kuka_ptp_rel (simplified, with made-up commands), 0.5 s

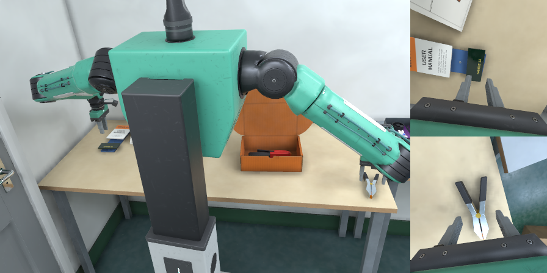R joints -5 54 -10 83 55 -74 5, 422 -590 41, -1 0 -100, -9 -100 0, 70. L joints 40 70 -63 67 82 -66 -90, 511 670 127, -1 1 -100, -100 -9 0, 30. Torso joints 825. Base. Camera -790 -344 925, 82 29 -50, 29 -95 -9

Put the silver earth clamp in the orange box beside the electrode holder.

R: PTP_REL {A1 1.15, A2 -1.67, A3 -1.26, A4 -2.90, A5 -1.07, A6 1.60, A7 -1.27}
